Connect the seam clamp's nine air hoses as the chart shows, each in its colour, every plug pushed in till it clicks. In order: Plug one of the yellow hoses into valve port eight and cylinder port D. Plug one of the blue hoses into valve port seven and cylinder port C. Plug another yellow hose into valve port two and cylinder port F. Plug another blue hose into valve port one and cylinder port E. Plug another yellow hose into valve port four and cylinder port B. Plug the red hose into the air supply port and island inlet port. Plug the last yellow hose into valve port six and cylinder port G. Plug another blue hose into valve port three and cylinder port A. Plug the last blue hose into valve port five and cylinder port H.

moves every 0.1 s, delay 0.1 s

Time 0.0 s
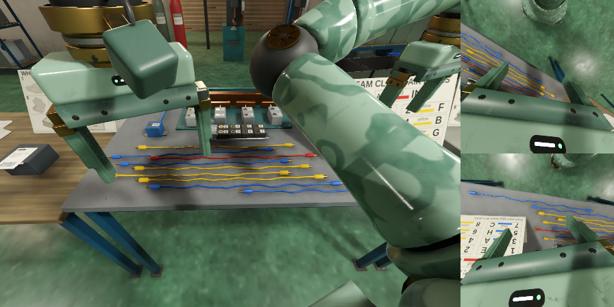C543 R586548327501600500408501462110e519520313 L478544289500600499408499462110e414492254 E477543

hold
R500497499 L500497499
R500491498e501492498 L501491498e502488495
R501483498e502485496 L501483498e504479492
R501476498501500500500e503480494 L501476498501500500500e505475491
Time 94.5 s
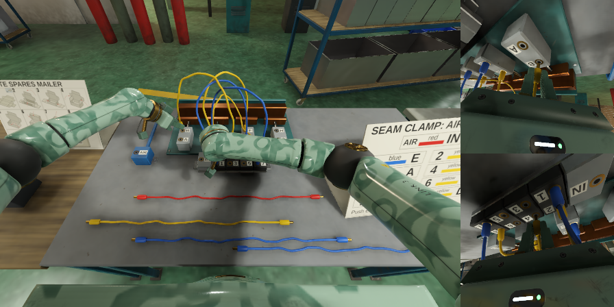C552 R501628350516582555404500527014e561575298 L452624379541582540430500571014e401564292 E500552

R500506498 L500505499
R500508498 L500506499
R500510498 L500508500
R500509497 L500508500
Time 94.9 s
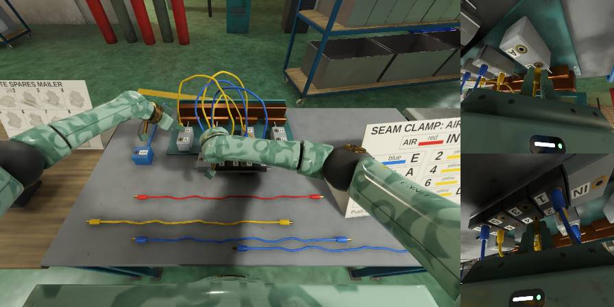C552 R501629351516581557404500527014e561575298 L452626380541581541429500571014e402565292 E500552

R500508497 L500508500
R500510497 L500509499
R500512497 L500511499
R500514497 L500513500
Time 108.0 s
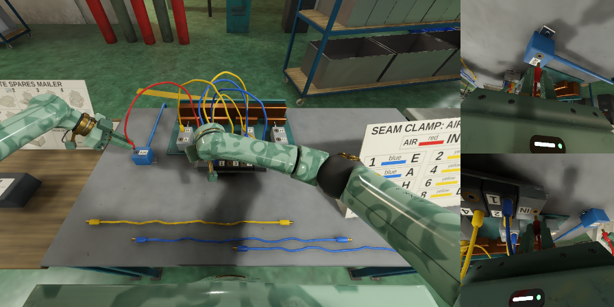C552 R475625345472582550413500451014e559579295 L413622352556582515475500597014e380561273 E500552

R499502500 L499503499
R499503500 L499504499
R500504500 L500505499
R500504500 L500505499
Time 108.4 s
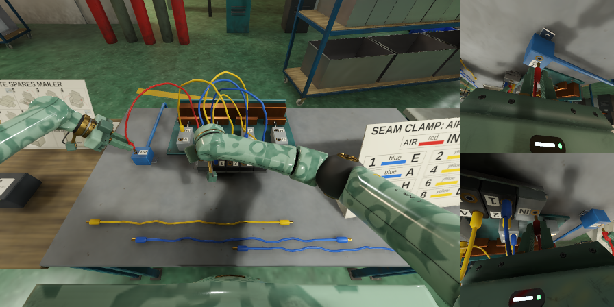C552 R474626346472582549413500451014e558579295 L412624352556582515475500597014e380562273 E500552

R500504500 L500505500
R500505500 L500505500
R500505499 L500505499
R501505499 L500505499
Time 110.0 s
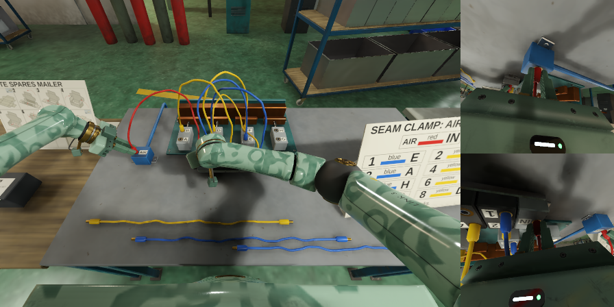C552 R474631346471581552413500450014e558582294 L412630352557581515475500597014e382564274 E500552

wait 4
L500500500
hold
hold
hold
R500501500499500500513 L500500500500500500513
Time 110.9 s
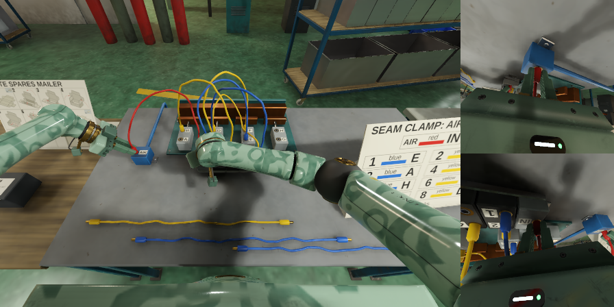C552 R474631346471581551413500450014e558581294 L412630352556581515475500597014e382564274 E500552

hold
R500500500500500500500
hold
R502497497 L498497499
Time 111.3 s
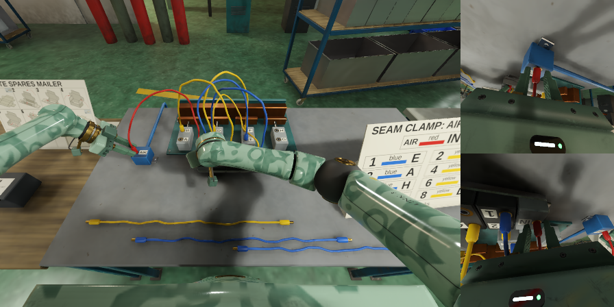C552 R474632346471582550413500450027e558581293 L412630352557581515475500597027e382564274 E500552

R505491492499500499500 L492491497500500501500
R511482483 L484480498
R517472470499500500500 L478464505
R524466459499500500500 L476455507499501504500
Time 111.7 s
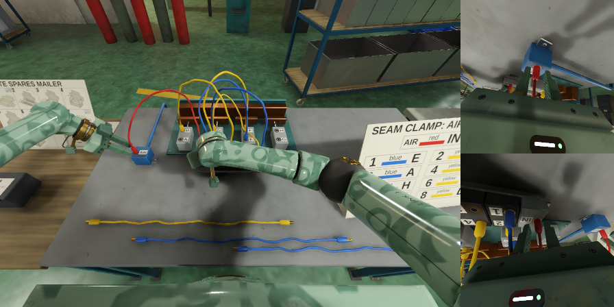C552 R476628342472582550413501450027e561581294 L409626351556582515475500597027e381562273 E500552

R529466453497499499500e532495500 L483459500497502512500
R532472452493495496500e529489503 L490473486495503520500
R533482456487490491500e525483506 L497491469494504525500
R531492462482486487500 L501504458494505527500
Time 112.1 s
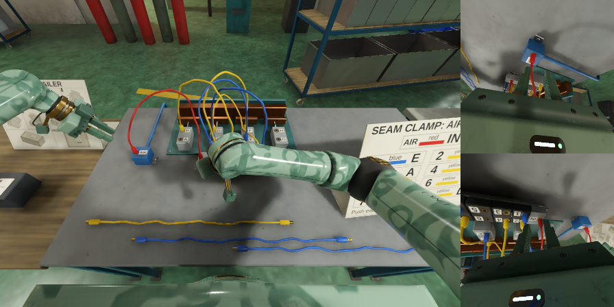C552 R488614323472585545415499448027e575579294 L401610351542590510477500597027e377553273 E500552

R528499469481485485500 L503509453494505528500
R527503475481484484500 L504511452494505528500
R526505479482484483500 L504510452494505528500
R525505480483484482500 L504510452495505528500
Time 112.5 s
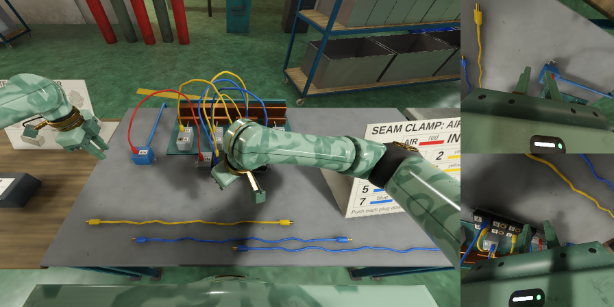C552 R501613310484597517428500431027e581571297 L401612332503600501484499599027e372548265 E500552

R525505481484484481500 L504509452495505529500
R525504483485484480500 L504508452496504529529
R526504484486484479500 L504507453496504528500
R526504484488484478500 L505509455497505528500e515503525
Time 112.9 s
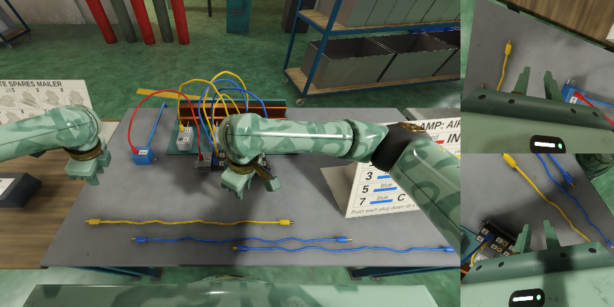C552 R512615302510599493446499416027e578562301 L403616312462592497491499600045e372548265 E500552

R526503485490484478500 L505513457497505529500
R526503486491484478529 L504518464498504527500
R526504487492485477500 L502526477499504522500
R524506487493484476500 L500529488499503516500
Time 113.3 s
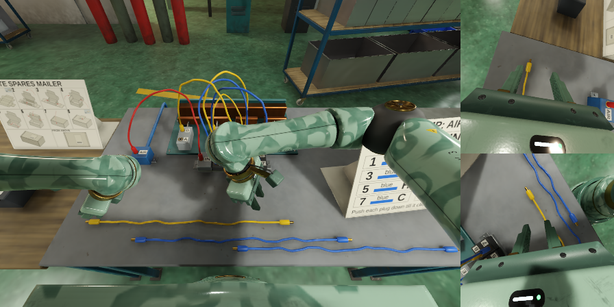C552 R523616295543589485467499405045e570554305 L404621294428570499499500600056e380550278 E500552

R523509488494484476500 L499523495499501509500
R520514491496486478500 L500514498499500504500
R514522495498488482500
R508526497499491487500 L501501499
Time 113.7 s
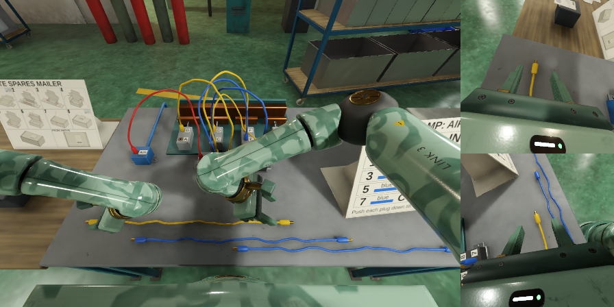C552 R533621291573568491489498401056e557550306 L404630291418557501502500600056e390556286 E500552

R503521499500494492500
R501513500500496496500
hold
R500501499
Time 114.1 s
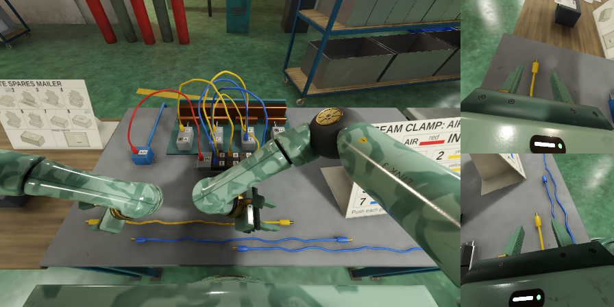C552 R535629291582557498499498400056e548557303 L404631291418557501502501600056e391557286 E500552

hold
hold
R505503500501500500473 L494503500500500500473
R511507500 L488506499
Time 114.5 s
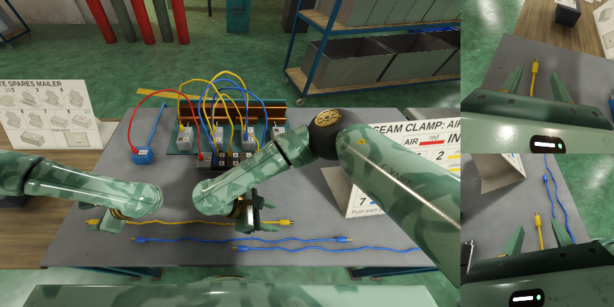C552 R535630290582557498499498400056e548557303 L404631291418557501502501600056e390557286 E500552

R516510499501500500500 L484509499501501500500e486510482
R519512500 L483510499e486511480
R517514500501500500500 L484512499
R514515499 L487514500
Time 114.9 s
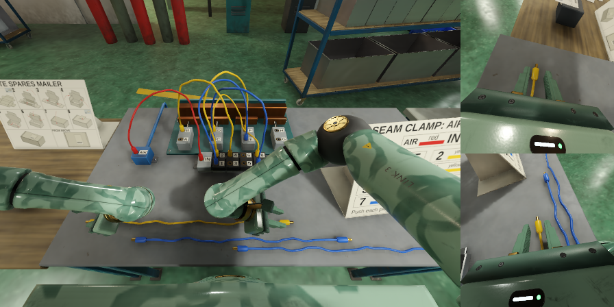C552 R542635291582557499499499400029e553561303 L397635291418557502502500600029e385561280 E500552

R509514499 L492514500
R504512500 L496512499
R502509500 L499508499
R501505500 L499504499
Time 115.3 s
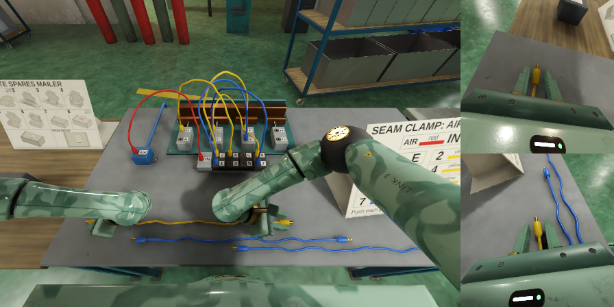C552 R545641290582557499499500400029e557566302 L394641291418557502502500600029e384564276 E500552

L500501500
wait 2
L501500500
L502499500
L503499500
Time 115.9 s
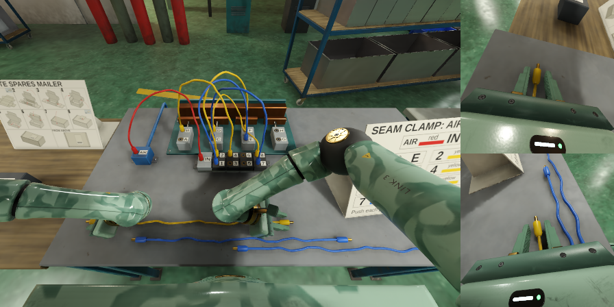C552 R545641291582557499499500400029e557567301 L394642291418557502503500600029e384565276 E500552

hold
L501500500
L501501500
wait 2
R500502500501501501471 L500501500500500500471
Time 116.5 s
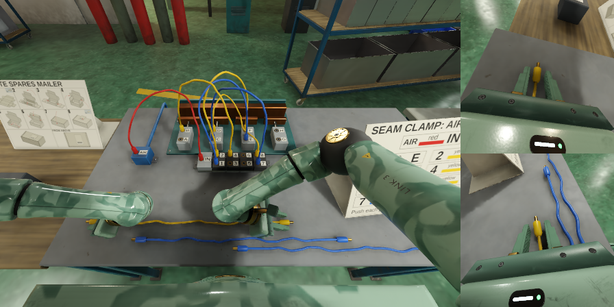C552 R545641291582557499500500400029e557567302 L395642291418557502503500600029e384565277 E500552

hold
hold
hold
R500497503 L501496501
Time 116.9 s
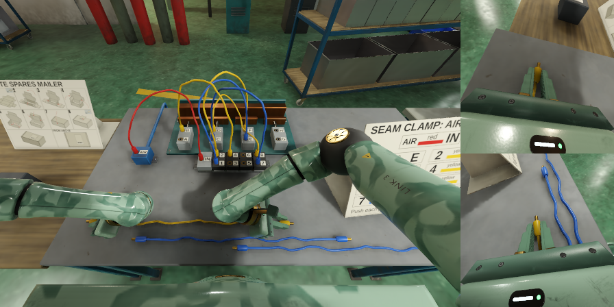C552 R545641290582557498498500400014e557567302 L395642291418557502503500600014e384565277 E500552

R499489503e502492503 L501488501
R497473501e500478508 L503474500
R496455499e497460512 L505457498
R496447503500502505500e509452512 L512448500500498496500
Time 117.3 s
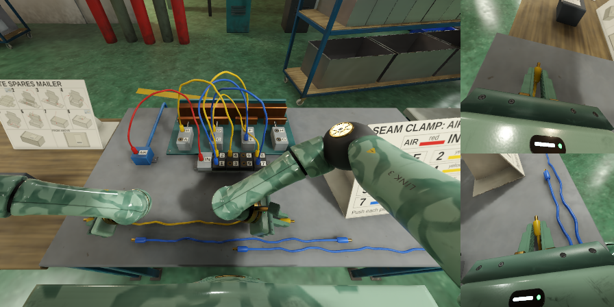C552 R545636290582558499499501400014e557562303 L395636291418557502503500600014e383561277 E500552

R497448511500506514500e531452508 L524447505500495491500
R500457517501508522500e551460502 L536455509500491485500e503460512
R502470520502509526500 L545469512501489480500
R501480522503510527500 L549481514502488476500
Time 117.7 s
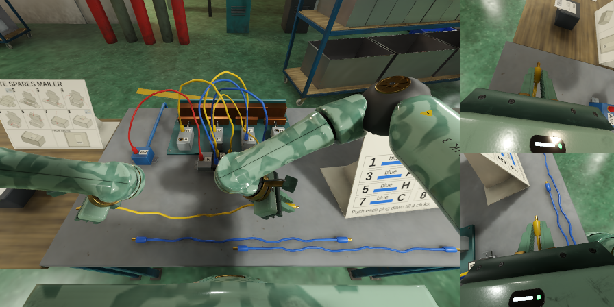C552 R543615295569572495492501400014e570543306 L405615293426568498496499600014e382545281 E500552

R501485522504511526500 L549488515503487475500
R501487523505510526500 L549490516504487475500
R501489524507510527500e552521472 L551491517506488475500e501508501
R502489524508510527500 L552490517508488475500e501512500
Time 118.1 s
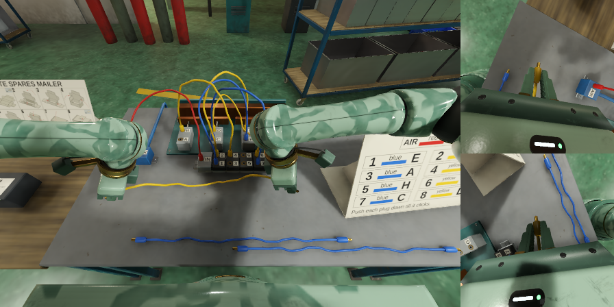C552 R544608304534594492477500403014e595544299 L425609299455589490477500597014e383542283 E500552

R502489524509510526500 L551490518509487475500e500513499
R502488525510510525500e535522467 L550489519509487475500e502512500
R502487526511510525500e531521466 L550489519510488476500
R502486526512510525500 L550488520512488476500
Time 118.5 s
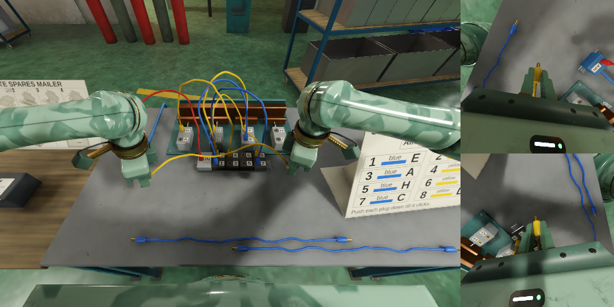C552 R544603315496600502462500407014e613553286 L447605307490599496459500591014e385546283 E500552

R502486526513510525500 L550487520514487477500
R502486524513510522500 L549486520514487478500
R502488521512508519500 L549486521515487478500
R501491515509506514500 L544487520515489480500
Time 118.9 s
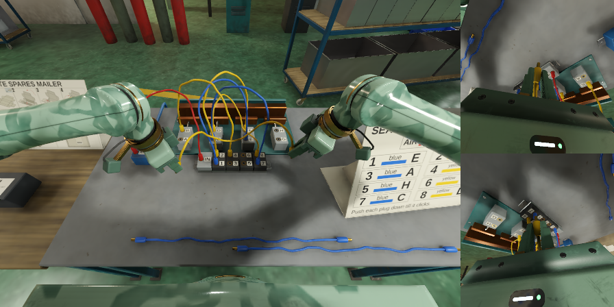C552 R545597326464591522448500414014e623559272 L468600315521597515443499582014e387551285 E500552

R501494509506504509500 L538488517513490484500
R500496505504502505500 L528490512510492488500
L518493508507495492500
R499500500500500501500 L510497504505498495500
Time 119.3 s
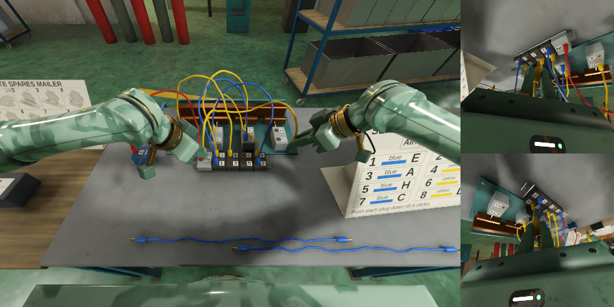C552 R546595331453582533443501418014e626560266 L484595323538585536431500573014e392558288 E500552

R499500499
L501499500
hold
hold
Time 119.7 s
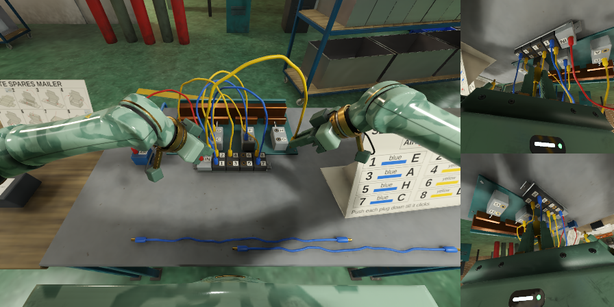C552 R546595331452581533443500418014e626560266 L487594324541582541430500571014e393560288 E500552

hold
R502501505500505500500 L509505499
R505503512500511500500 L520510500500499500500
R509506521500518500500 L533518500
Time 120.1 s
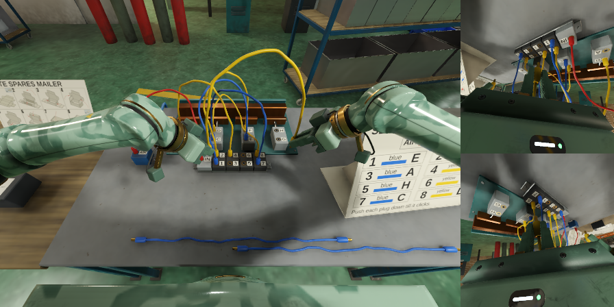C552 R546595332453581535441500419014e626560266 L488595324541582540430500571014e395560289 E500552

R512508527500524500500 L543524501
R513509530500527500500 L546528506500500500500
R514509531500527500500 L543530514
R513509530500528500500 L531529527500500499500
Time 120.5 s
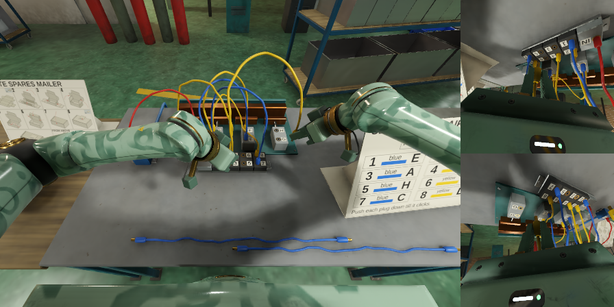C552 R550598342467582547418500443014e623563270 L505605325540582541429500571014e411568295 E500552

R513510530500528500500 L517526539
R510513531500528500500 L506522543
R506518531500526500500 L501519540
R495524526500520499500 L499516532
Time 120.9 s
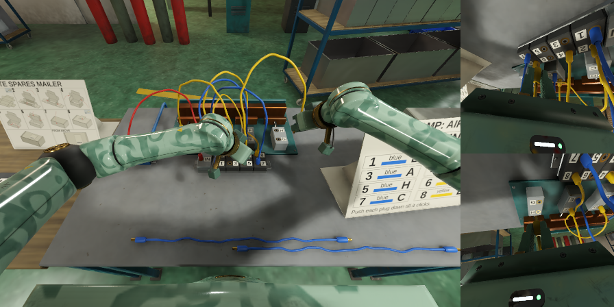C552 R556603356488582556402499480014e616567277 L514617339541582540429500571014e422573297 E500552

R486528520500512499500 L499513524
R483527513500506500500 L498510513
R485523507 L499508504
R491516503501500500500
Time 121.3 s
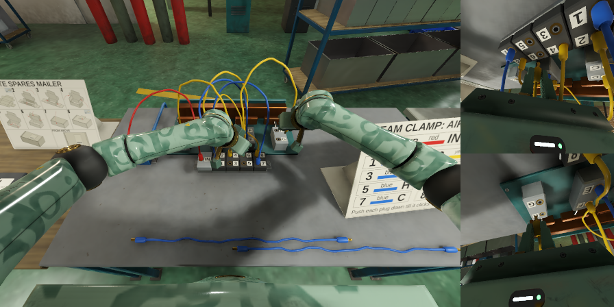C552 R552614365500582557400500501014e604573284 L514623350541582540429500571014e426574297 E500552

R497510500 L500501500
R499505499
hold
hold
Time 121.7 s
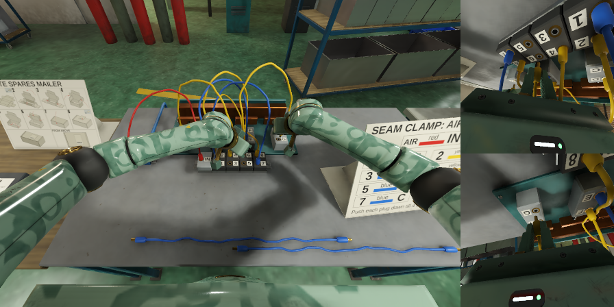C552 R550620366500582557400500501014e601576284 L514624350541582541429500571014e426575297 E500552

hold
R500500500 L500500499
R500502500 L500502499
R499504500 L500504499
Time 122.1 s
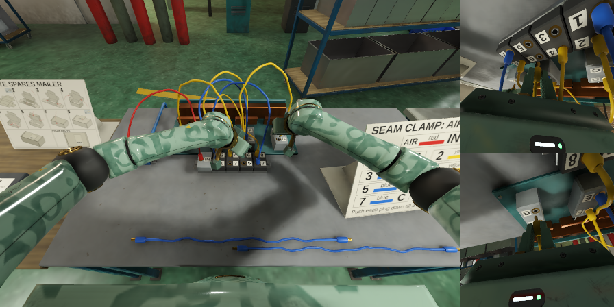C552 R550620366500582557400500501014e601576284 L514625350541582541429500571014e426575297 E500552

R499504500 L500505499
R500504500 L500505499
R500504500 L500505499
R500505499 L500505499
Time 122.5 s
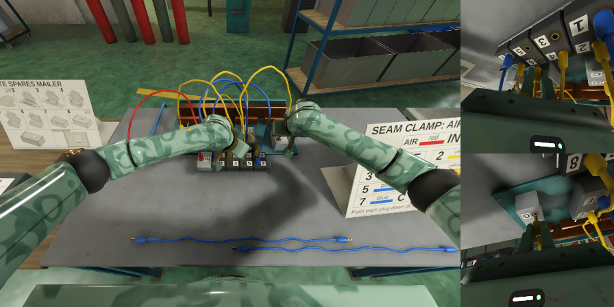C552 R549622366500582557400500501014e601577284 L514627350541582541429500571014e426576296 E500552

R500505499 L500505499
R500505499 L500505499
R500505499 L499505500
R500507499 L499506499
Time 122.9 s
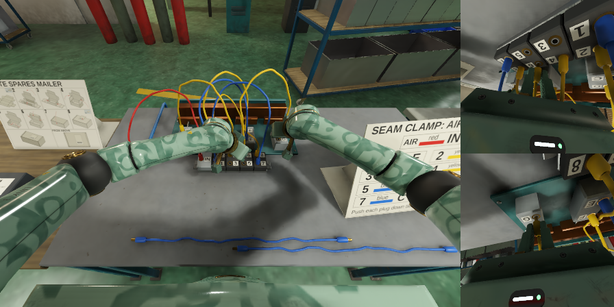C552 R549624367500581558400500501014e600578284 L514629350541581541429500571014e427577296 E500552

R500509499 L499508499
R500508498 L499508499
R500508498 L499509499
R501510498 L499509499
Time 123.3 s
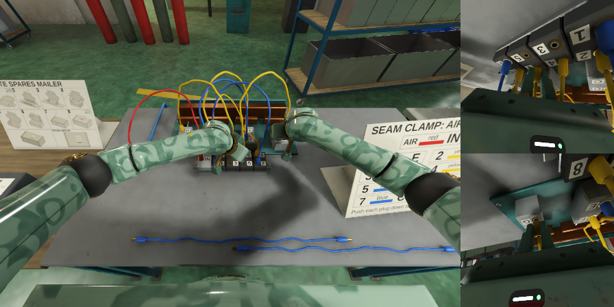C552 R549625367500581559400500501014e600579283 L514631350542581541429500571014e427578295 E500552

R501512498 L499511499
R501513498 L499513499
R501515498 L499515499
R501516498 L499515499
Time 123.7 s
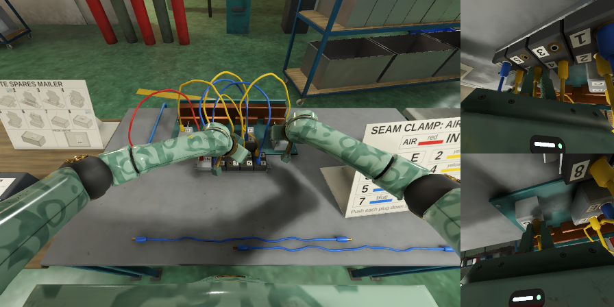C552 R549627367500580560400500500014e600579283 L514632350542580542429500571014e427579295 E500552

R500501500499500500500 L500501500499500501500
R501501500498500500500
hold
hold
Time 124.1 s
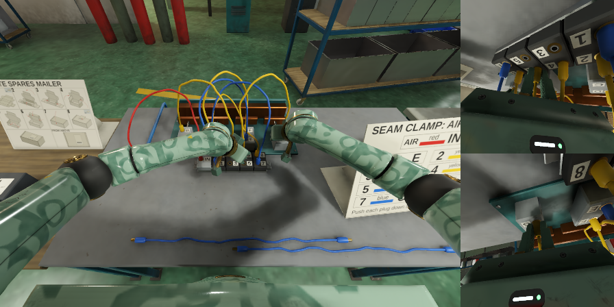C552 R549627366500581559400500500014e600579283 L514632350542581541429500571014e427579294 E500552

hold
hold
L500500500500500500500
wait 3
R501501499499500500513 L500500500500500500513
hold
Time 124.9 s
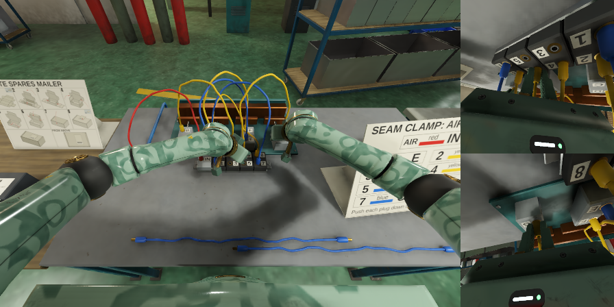C552 R549627367500581559400500500014e600579283 L514632350542581542429500571014e427579294 E500552

hold
hold
R499498499 L499498499
R499492493499500500500 L495493494498500501500
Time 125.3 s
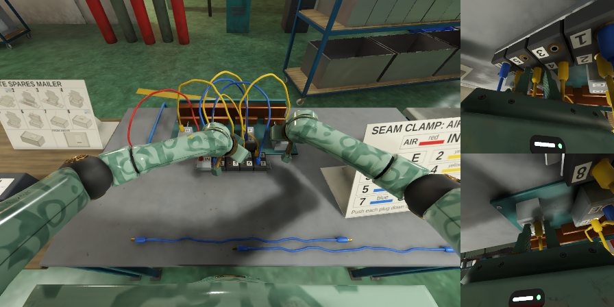C552 R549627366500581558400500500027e600579283 L514632350542581542429500571027e427579294 E500552

R501483485 L490485487
R510467480 L489474473499500501500
R519453477499500499500 L490465459499500501500
R522445474497497499500 L494463448498501503500
